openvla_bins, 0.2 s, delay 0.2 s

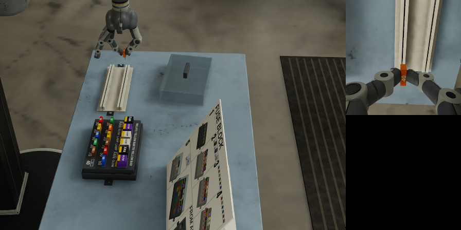R -180 -241 1955, 1 77 64, -100 -3 5, 2, tips 0 -14 175, 30 96 176, 0 12 177, -30 98 175. Camera 2027, 0 -77 -64

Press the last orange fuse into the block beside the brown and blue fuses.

124 152 99 128 128 128 0 128 128 128 128 128 128 128 128 128 128 128 128
